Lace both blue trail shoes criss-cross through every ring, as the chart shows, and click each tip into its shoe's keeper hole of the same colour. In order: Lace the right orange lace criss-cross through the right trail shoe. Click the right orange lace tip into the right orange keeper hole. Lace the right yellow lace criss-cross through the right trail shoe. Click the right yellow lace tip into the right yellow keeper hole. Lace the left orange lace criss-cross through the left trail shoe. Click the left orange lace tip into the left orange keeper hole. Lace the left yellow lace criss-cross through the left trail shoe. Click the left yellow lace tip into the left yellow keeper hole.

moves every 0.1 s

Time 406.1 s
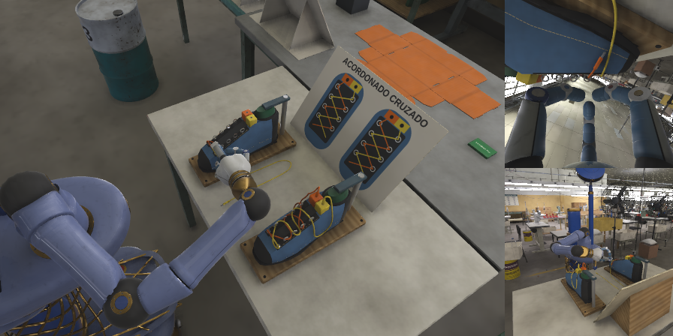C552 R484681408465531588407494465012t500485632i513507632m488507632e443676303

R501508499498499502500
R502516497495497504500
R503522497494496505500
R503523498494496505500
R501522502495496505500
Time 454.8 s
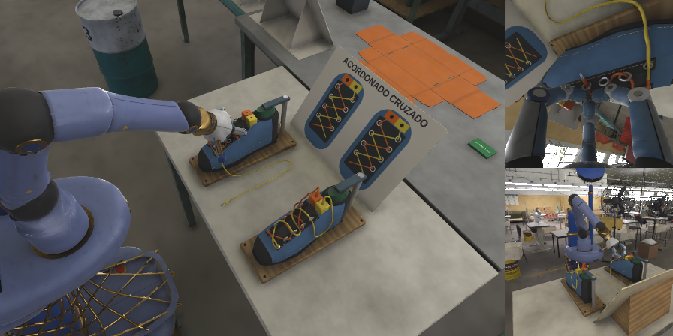C552 R490678427537574556410514541011t500486633i512507632m489507633e421587343

R496488495501496501500
R497487493502491502500t500499500
R501490489505481503500
R505495486509472504500
R510499483515467503500e547579432
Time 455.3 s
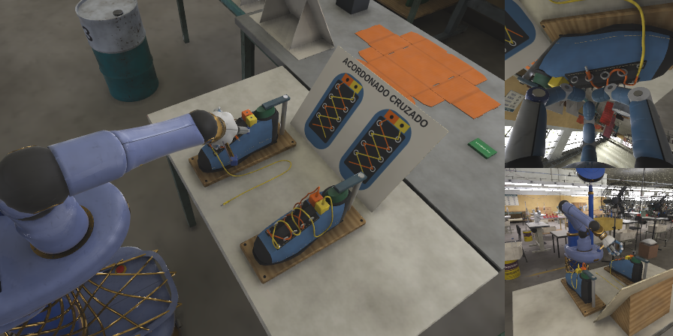C552 R490673422515570570401508513012t500485633i512507632m488507633e428598324

R511502483520466503500e548600442
R511505485525468504500e545618458
R512508486527472505500e539624480
R510509490524479505500e527602499
R507509494519486504500
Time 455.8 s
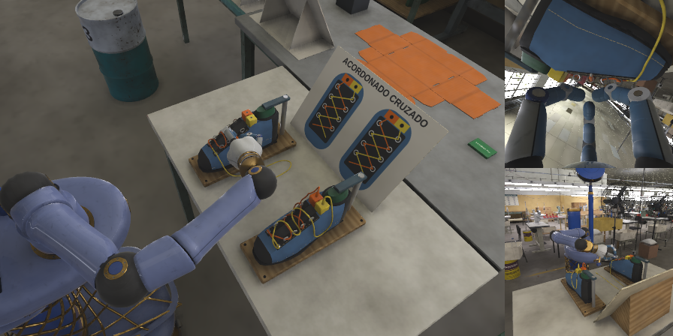C552 R494675415473536590405507469012t500485633i512507632m488507633e447651307

R503505497512492502500
Re504524506
R500501500
hold
hold
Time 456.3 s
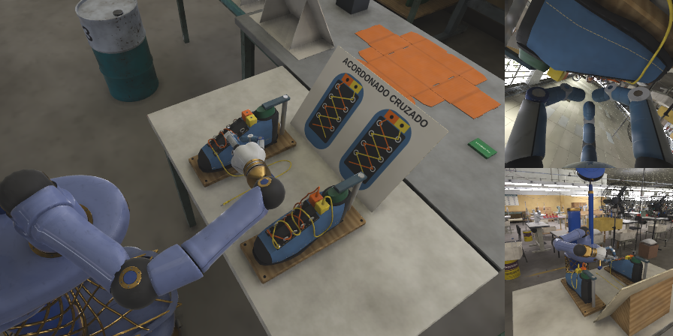C552 R495676415469529591407508465012t500485633i512507632m488507633e449664309

R500506507499497500500e505506509
R500513513498495500500e510510517
R501515516498495499500e510509518
R499510513498497499500e507506513
R497506511e504505508
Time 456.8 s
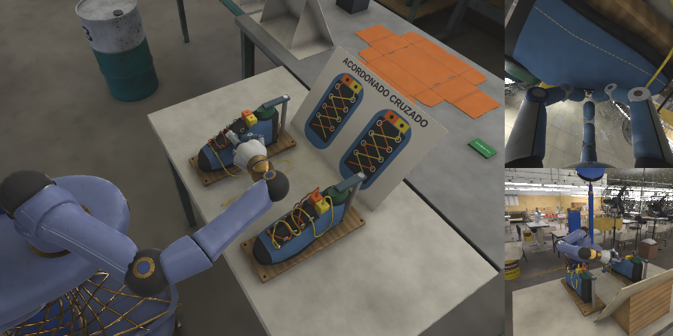C552 R495681421463531587409508459012t500485633i512507632m488507633e453667316

R496504509
hold
R499500502
Ri501501501
Rt500505500i497498501m504497500
hold
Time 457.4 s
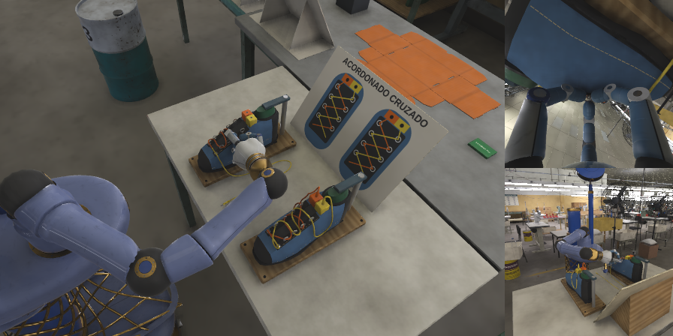C552 R494682422463532587409508459008t500488632i510506632m489506633e454668316

Rt500505500i497498501m504497500
Rt500499500i501500501m505497500
Rt500501499i500499499m502499498
Rt500503498i497498498m504498497
Rt500504498
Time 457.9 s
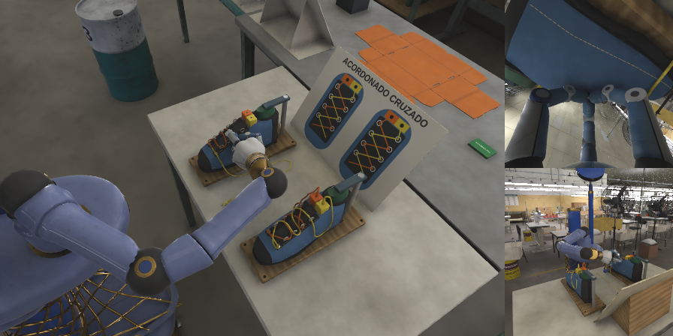C552 R494682422463532587409508459003t500490632i508505631m492505632e454668316

Rm503498497
Ri497498498
hold
hold
R504501495
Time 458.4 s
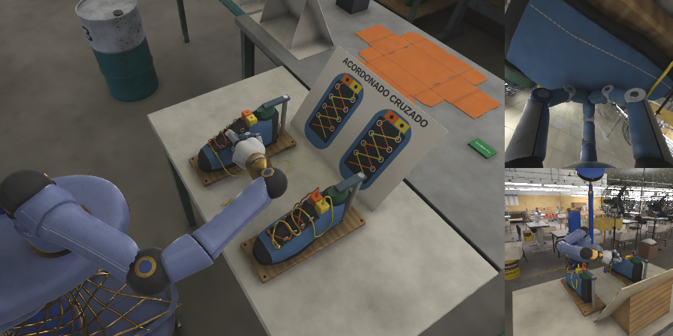C552 R494682422463531587409508459002t500490632i508505631m493504631e454668316

R508500489
R510491482
R509481478t500503498i496496497m503499500
R508472474498501501500m503498498e499491495
R507465473495503503500i497497498m502499499e497489493
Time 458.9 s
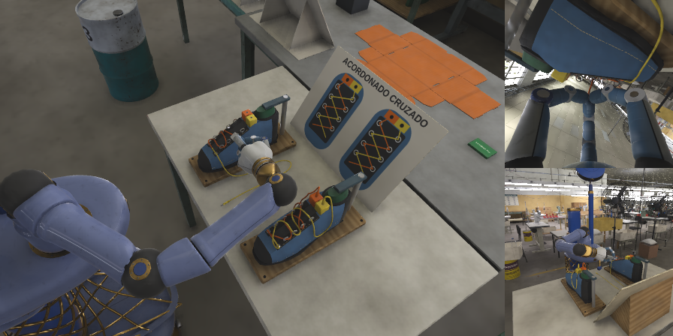C552 R499673412464533587409506460001t500491632i508505632m494503631e453665315

R504457476488508507500i496496497m503499498
R500450482481513511500i495496496m503498498
R496446487477518513500t500504497m504498497
R495445489476522514500i494495495m505497497
R494444490476526514500
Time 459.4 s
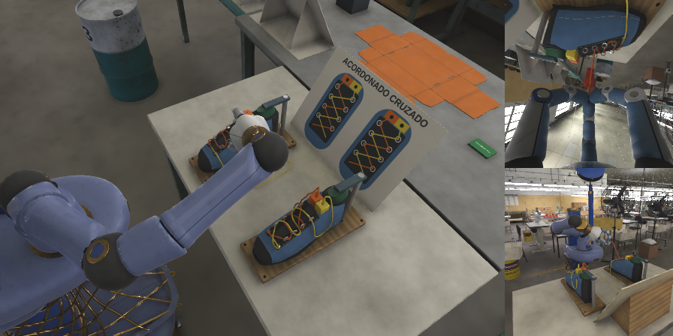C552 R498647403480557579403477493001t500491632i508505632m494503631e447638309

R495444490478528514500
R494445491480530512500i493496495
R494445491482532510500
R494445491484534508500
R494445491487535507500
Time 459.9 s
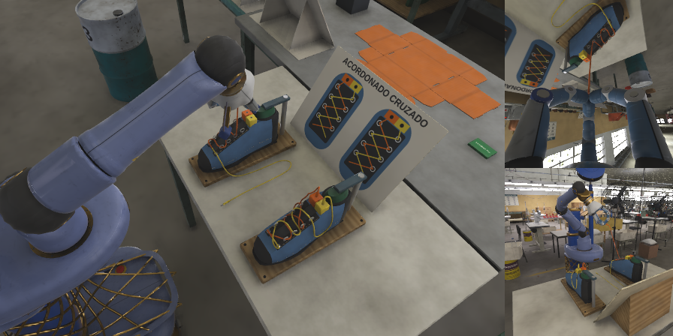C552 R496619397507580560423466554001t500491632i508505632m495503631e429602318

R494446492489535505500
R495450492491534503500
R496460494494527501500
R497472496497519500500
R499486497499510500500
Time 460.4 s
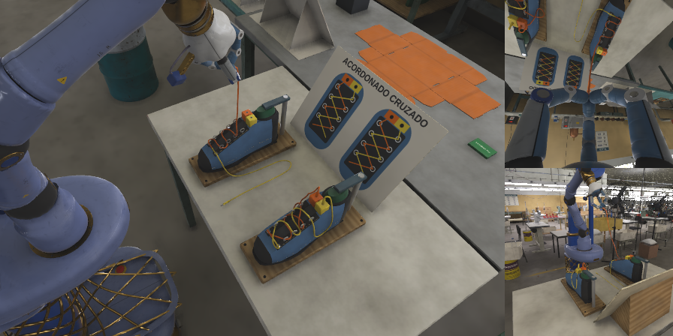C552 R494599394529586542459472587001t500491632i508505632m495503631e414585333

Rt500503499i495497496m502499498
hold
hold
hold
Rt500501500i497497498m501500500
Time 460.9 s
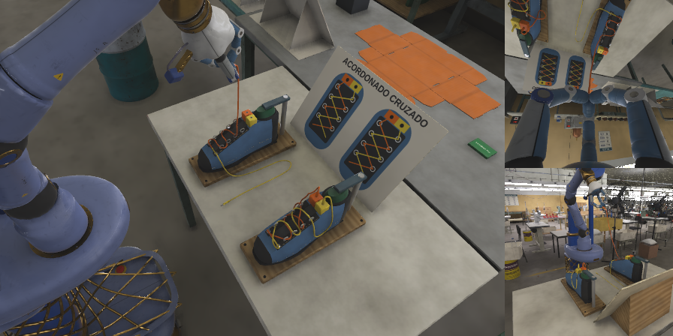C552 R494599394529586541460472587001t500491632i508505632m494503631e414585333

hold
Ri497497497
Rt500501499
hold
hold
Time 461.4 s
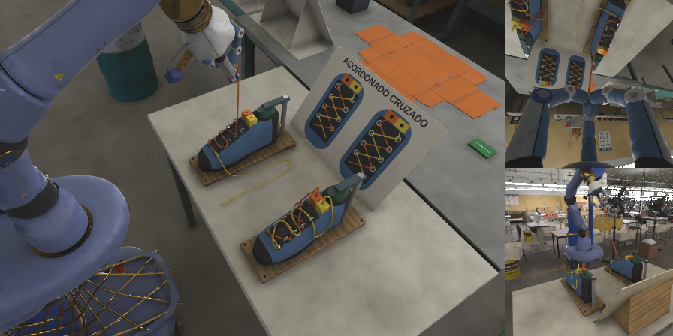C552 R494599394529586541460472587001t500490633i508505632m494503631e414585333

hold
hold
R505511501499502501500
R510525503498503502500
R515542506497504503500
R518553506496505503500t500502499m502499499
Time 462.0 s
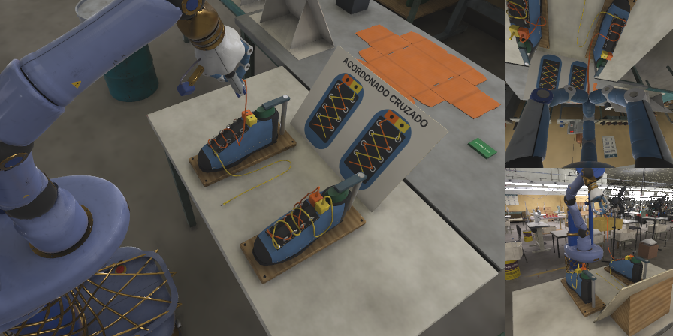C552 R499611395528589537465473590001t500490633i508505632m494503631e416586333

R521559506495506503500t500503498i496497496m502499498
R522561507495507503500i495496496m503498498
R522562508496507503500t500504497i495496495m504498497
R521563507496507503500i494495495e525514504
R522563507495507503500m504498497e527516506
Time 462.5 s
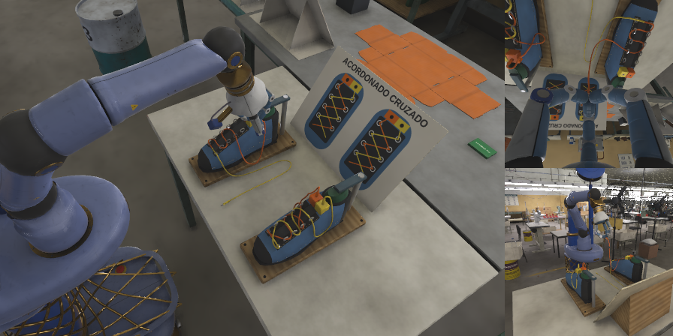C552 R510644398525593527478479595001t500491632i508505632m495503631e426591335

R522563507495507502500t500504498e528518510
R522562508495507502500e528520513
R520562506495507502500e528522514
R515562502496506501500e523520510
R507562496497505501500e517517504
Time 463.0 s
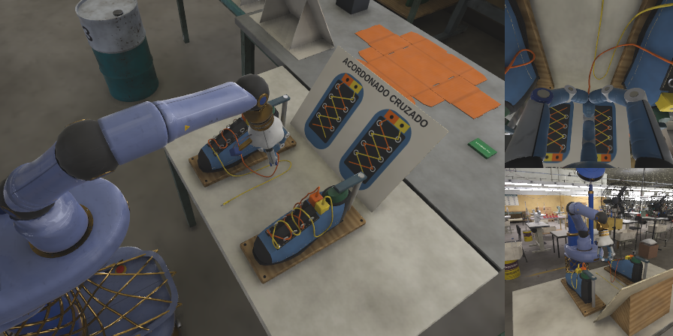C552 R520676401523596516489486598001t500491632i508505632m495503631e441602341

R496557488498504500500e508510496
R487553482e501504489
R480548477499501500500e497501485
R478544476
R479534479500500500500
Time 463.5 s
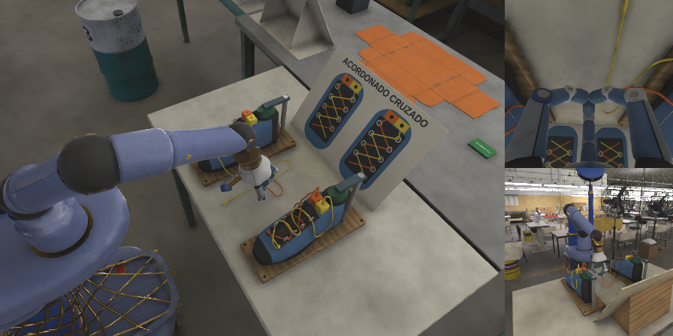C552 R512703391524596514492488599001t500491632i508505632m495503631e442605336

R480524483
R481515486
R481511488t500502499i495497496m502499499
R481508489
R483507490
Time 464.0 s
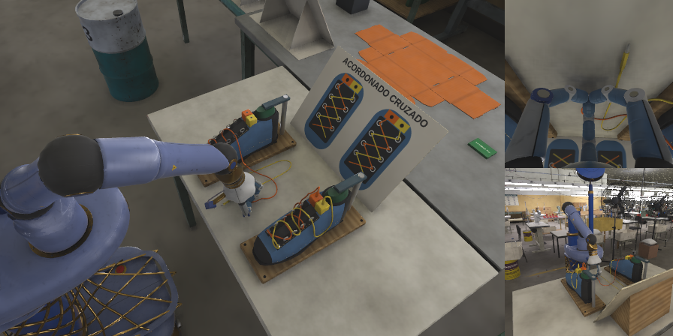C552 R502710384524596514492487599001t500490632i508504631m494503631e438601332

R490504494m502499498
Ri496498497
Ri496498498
Rt500503499m503499499
hold
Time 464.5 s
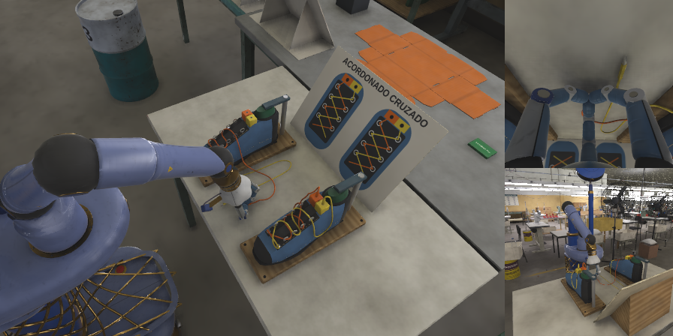C552 R500710383524596514492488599000t500491633i507505632m494503631e436600332

Rt500503498
Rt500504498i495497497m504498498
Rt500503498i496497497m503498498
Rt500501499i498499499m501499499
Rt500499500i501500500m499500500
Ri501501500m499501500
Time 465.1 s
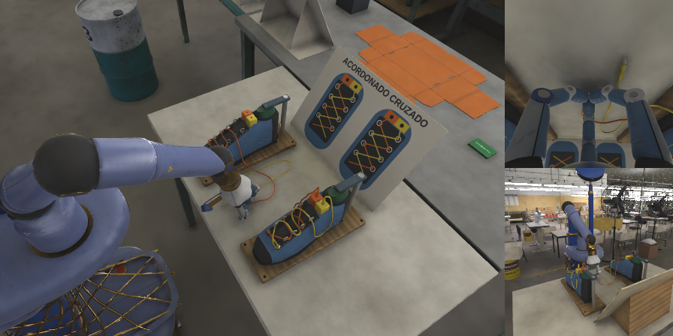C552 R500710383524596514492488599002t500490633i508505632m493503631e436600332

Rt500498500i502501500m498501500
Rt500494500i505503500m494504501
Rt500495500
hold
hold
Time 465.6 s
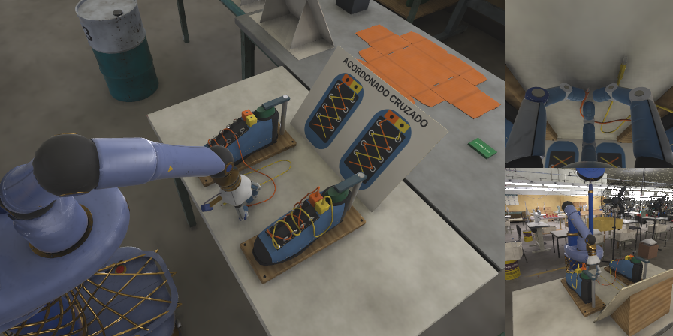C552 R500710383524596514492488599014t500485633i513508632m488507632e436600332

R500496500m499501500
R500490501499499501500
R502489502497494503500
R505493504493488506500
R508497507491482509500
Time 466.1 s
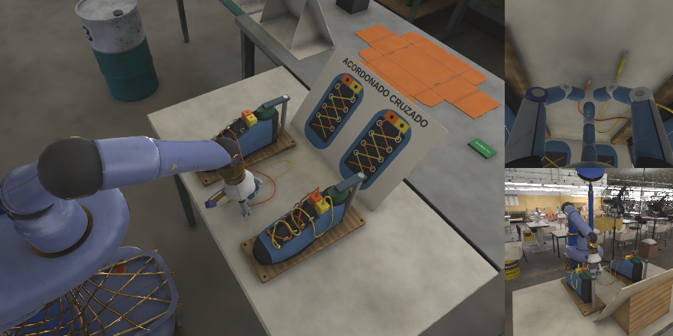C552 R501707384517598510481493598015t500485633i513508632m487508632e438602332

R508500509490478511500
R507501508491479511500
R506502506493483509500e521523511
R504501504495490506500
R502500501498496502500
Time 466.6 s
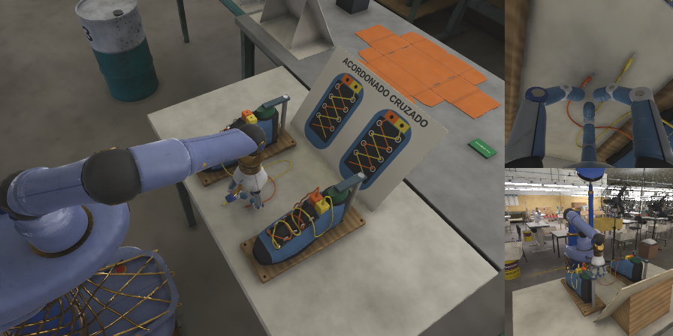C552 R504707387499600500454500589015t500485633i513508632m487508632e448613336

hold
hold
R501504497500508500500
R502509495500516500500
R502512495500517500500
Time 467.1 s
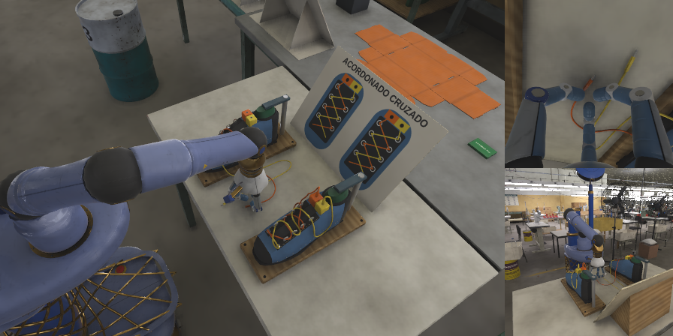C552 R505710385500600500467500594015t500485633i513508632m487508632e448613337

R502512496500513500500
R501508497500507500500
hold
hold
hold
R500501500
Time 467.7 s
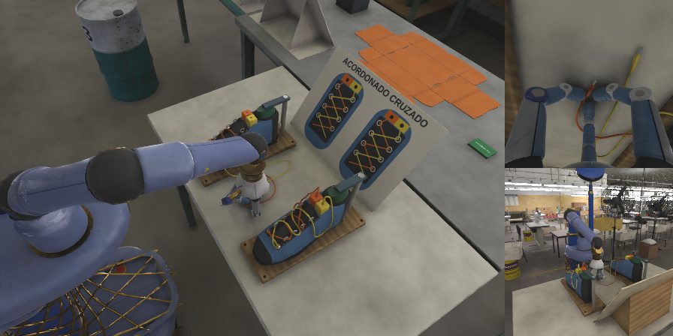C552 R505712384500600500475500597015t500485633i513508632m487508632e449614337

R500502500
R500503500
R500503500
R500500500
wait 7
Rt500503500i498499501m502499501
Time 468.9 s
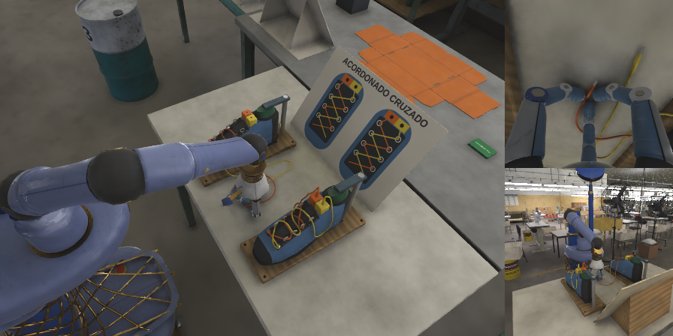C552 R505713384500600500475500597014t500485633i513508632m487508632e449614337

Rt500505500i496497500m504497500
Rt500505500i496497500m504497500
Rt500505500i495497500m504497500
Rt500500499i498499500m504497500
Rt500499500i500500499m505497500
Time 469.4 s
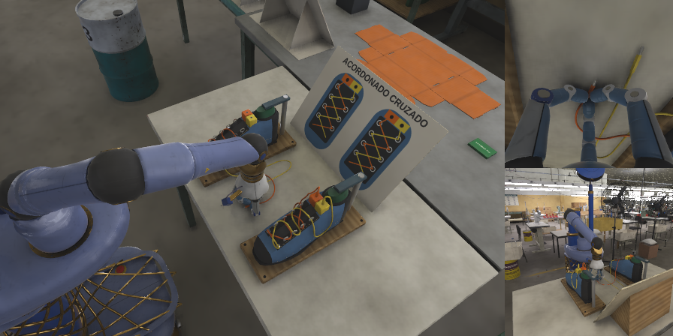C552 R505713384500600500475500597005t500490633i509506633m491505633e449614337

Ri501500499m505497499
Rm505497500
Rm505497500
Rm505497500
R499501499t500503498i497498498m503499497
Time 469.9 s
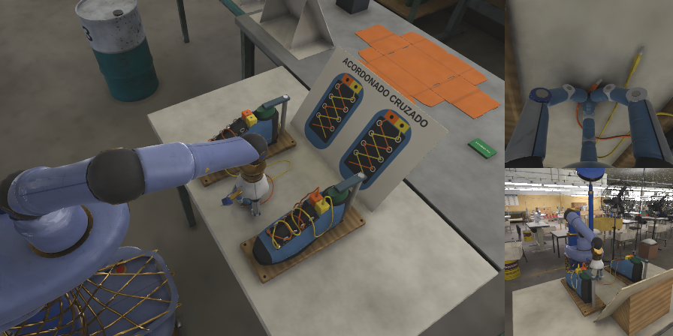C552 R505713385500600500475500597002t500488633i511506633m497502634e449614337

Rt500506497i493497496m505497495
Rt500507496i491496495m507496493
hold
hold
R500494500i494497496m506496494
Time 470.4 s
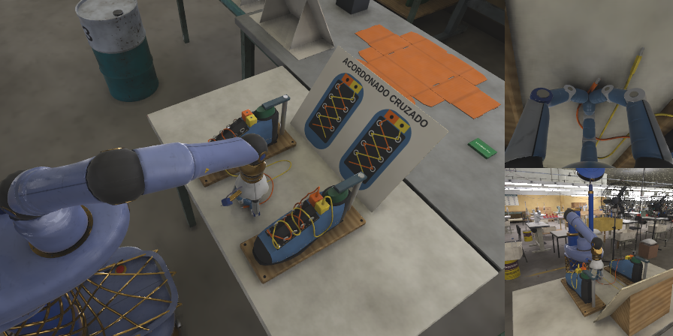C552 R505713384500600500475500597000t500490632i508505632m497502633e449614337

R500488500t500505497i495497497m506496495
R500480501t500503498i497498498m504497497
R500478501t500502499i498499499m503498498
R500485500
hold
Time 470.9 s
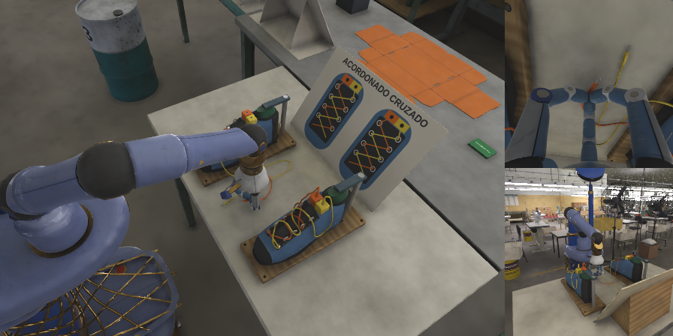C552 R505705384500600500475500597000t500490633i509505632m497503633e447610337

hold
R500500500
R500498501500501500500
R499489503500506498500
R498477505500513496500
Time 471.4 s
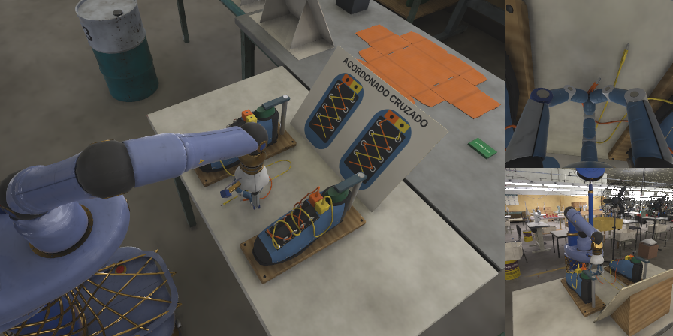C552 R505703385501600500479500598000t500490633i509505632m497503633e446609338

R496464508501519493500
R496456511502524492500
R494453513503527491500e470468511
R493454517504529490500t500503498i497498498m503497497e468469513
R490457525506530487500
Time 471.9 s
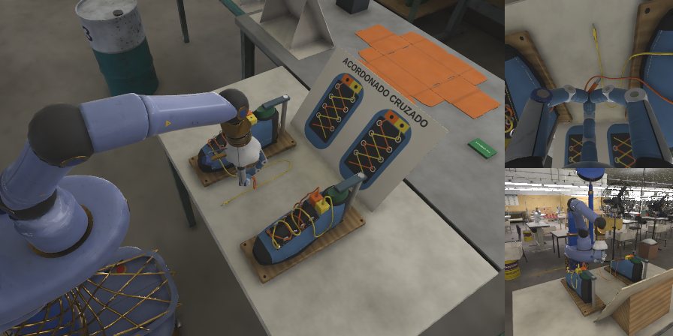C552 R503682391516599501522496598000t500490633i509505632m497503633e432593343

R488462533508531485500m504497497
R486467539511532484500t500504498i496497497m504497496
R485470542513532483500
R484471544515531483500
R483473545517530483500
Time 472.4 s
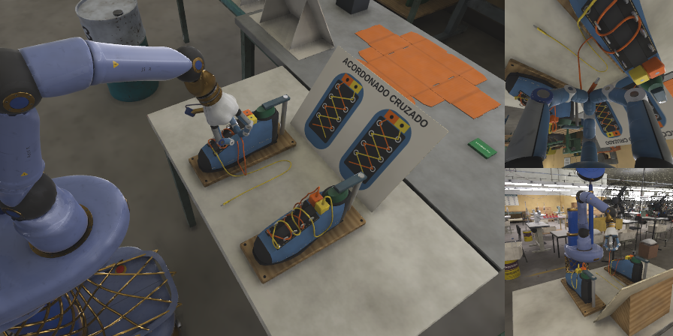C552 R496664411545589502565466568000t500490633i509505632m497503633e412580358

R485476542518528484500
R488483537517524485500
R494499525514517489500
R499517514509511493500
R504530504505505497500
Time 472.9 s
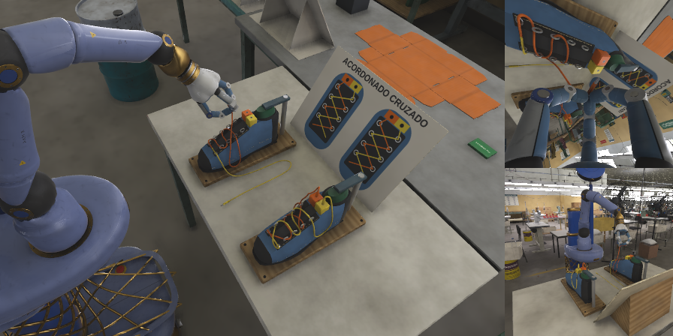C552 R492660427564576503573438528000t500490633i509505632m497503633e406578367

R506534500e520508504
R506532497
R505527497t500503498i496498498m504497497
R502516498i497498498m503497497
hold
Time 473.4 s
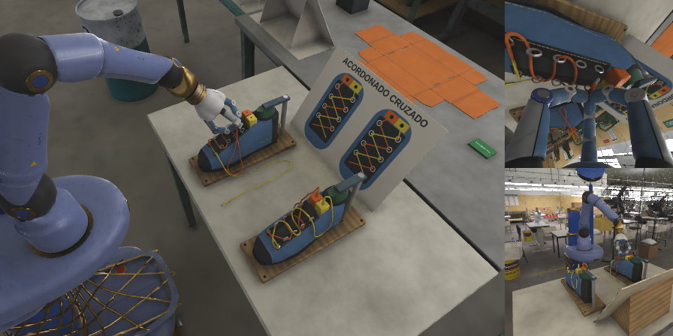C552 R494674427565576503573437527000t500490633i509505632m497503633e414582369

hold
hold
R501500500499500500500
R502501501498501500500
R502503502496502499500
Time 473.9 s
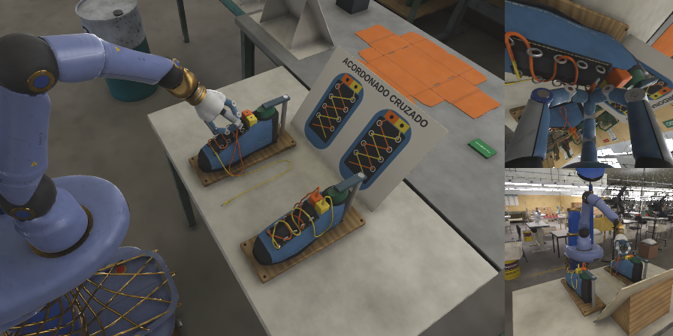C552 R495675427565576502573437527000t500490633i509505632m497503633e415582369

R503504502495503499500
R503504502496502499500
R503503502
R501503501
R501502501
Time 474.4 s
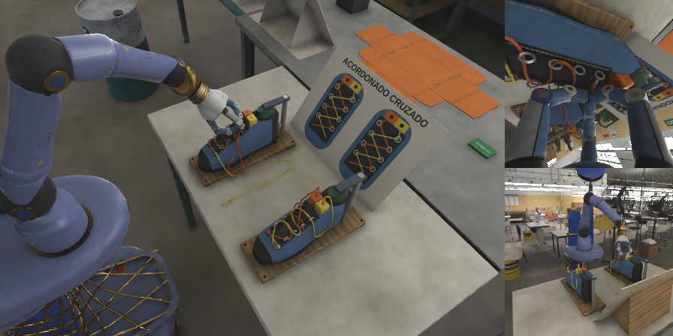C552 R496676427566575497573438528000t500490633i509505632m497503633e418584372

R500501502
R499500503
R499500504
R499501504
R499501504
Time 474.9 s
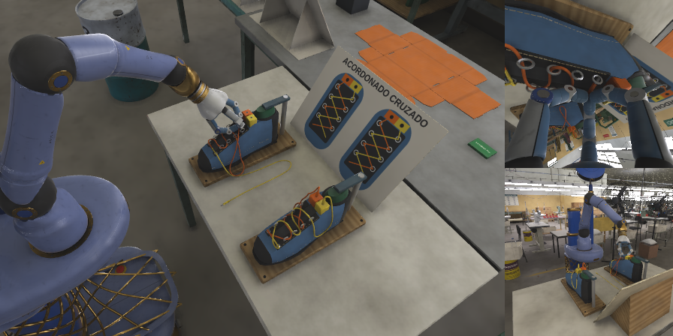C552 R496677429566575497573438528000t500490633i509505632m497503633e419585373

R498501504
R498501505
R499500504
R499499503
R499499503
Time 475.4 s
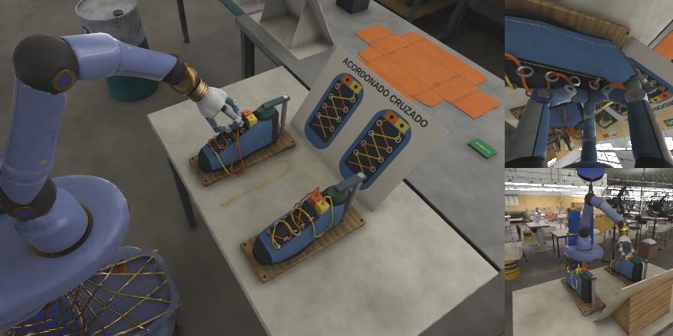C552 R495677431566575497573437528000t500490633i509505632m497503633e419586374

R498499504
R498499503
R499499502
R499499502
hold
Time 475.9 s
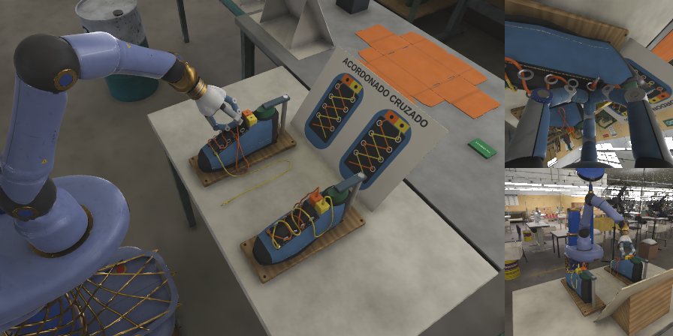C552 R494677433566575497573438528000t500490633i509505632m497503633e419586375

Rt500501499i499499499m500499498
R500500500t500498499i501501500m495502499
Rt500497499i503501500m492504499
Rt500497500m493504500
Rt500497501
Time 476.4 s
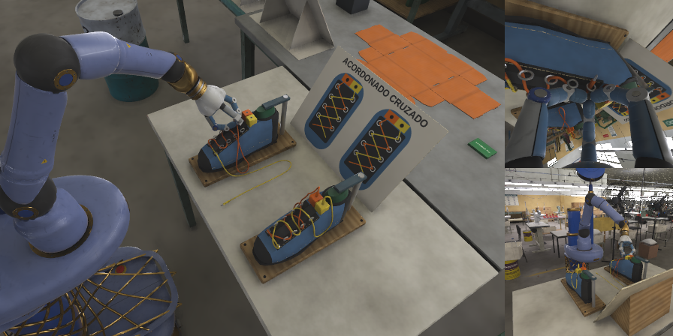C552 R494677433566575497573437528008t500488632i511506632m490506632e419586375

hold
hold
Ri500501500
Rt500501500
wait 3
R498495499
R496490498500501500500t500499499i501500500
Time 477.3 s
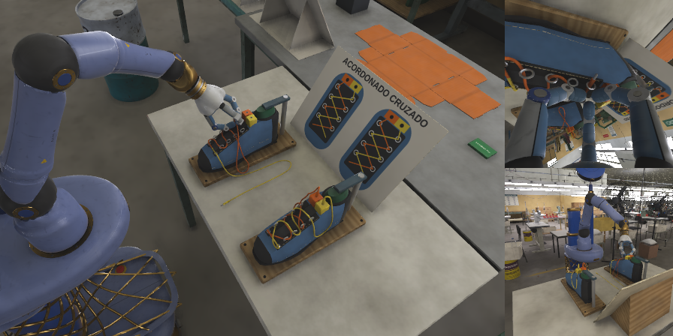C552 R494676432566575497573437528011t500487633i511507632m488507632e419586375

R493486499499504500500t500499500
R492486502497509499500t500499500
R492490508494518497500
R491496513492527494500
R491500518490532489500
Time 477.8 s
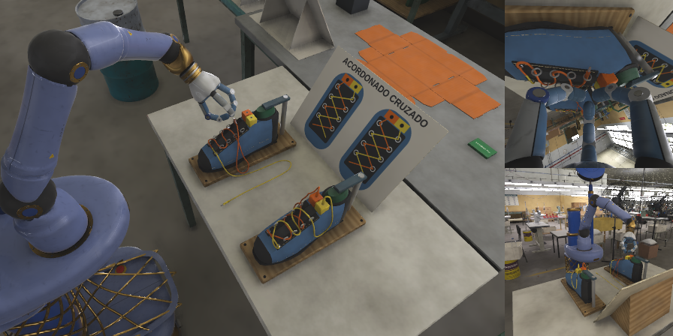C552 R489671435565570471575435511012t500486633i512507632m488507632e420589383

R490502520487532484500e519547564
R491505520484530481500
R493508518482526480500
R495507514483520483500e495557556
R496505510487513486500e490544541
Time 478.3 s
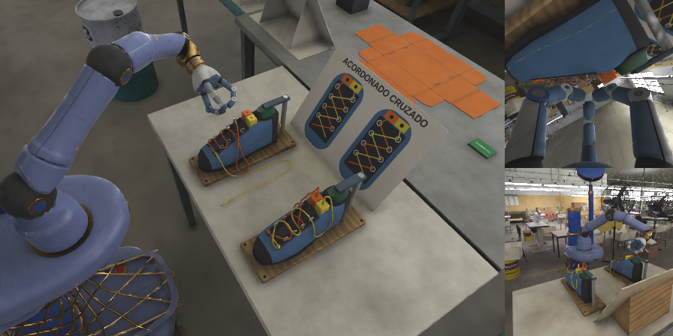C552 R486673442557538428556417500012t500486633i512507632m488507632e425616414

R498502505493506491500e493525522
R499501501497502496500e496510509
R500500499
hold
hold
hold
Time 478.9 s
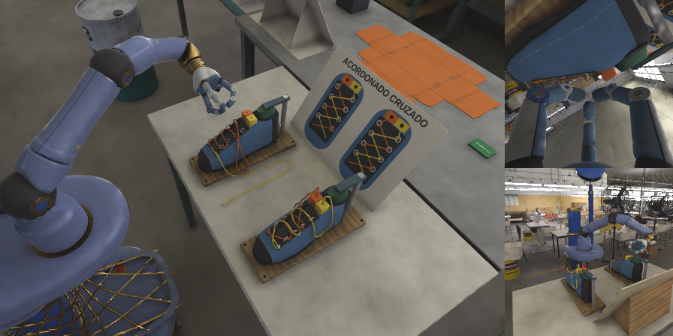C552 R485673443557532424551414502012t500486633i512507632m488507632e423622420

R506507496
R512514492e501503501
R514514490e501503501
R510510491
R508507490
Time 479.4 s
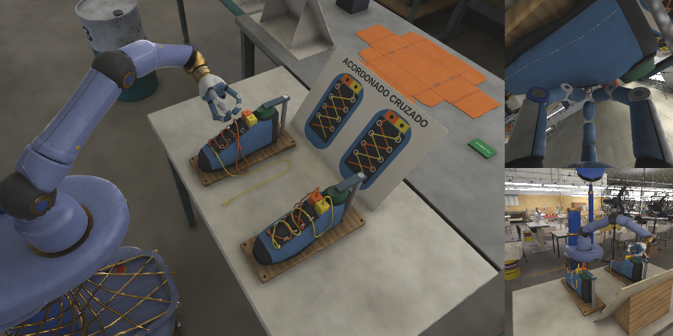C552 R490678439557532424551414502012t500486633i512507632m488507632e424623420

R506504491
R503501495
hold
hold
Rt500503500i498499500m502499500
Rt500505500i496498500m504497500
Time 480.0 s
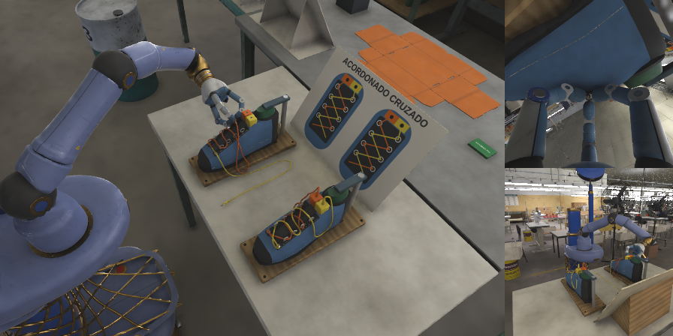C552 R492679437557532424551414502010t500487633i511507633m489507633e425622419

Rt500505500i496498500
Rt500505500i496498500m504497500
Rt500499500i500499500m504498500
Rt500499500m505498500
Rt500503498i497497497m502499498
